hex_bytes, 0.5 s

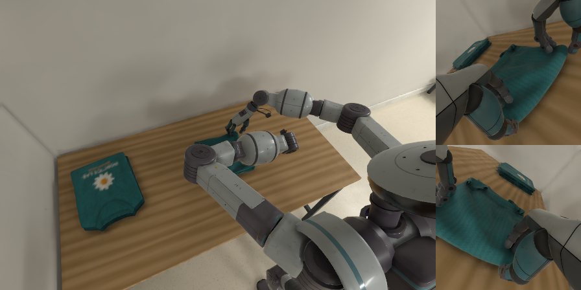R 142 1026 848, -8 100 -3, -93 -8 -36, 37, tips 21 29 153, 29 87 155, 6 87 155. L 214 1027 648, -8 100 1, 99 8 -9, 37, tips 21 -29 153, 30 -87 155, 6 -87 155. Base. Camera 1080, 2 81 59, 100 -3 0

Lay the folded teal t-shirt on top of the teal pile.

7FD7EC8F17F27E67FEAF88008008008008008008008008007FC8148F681F8167E0B00800800800800800800800800800800800800
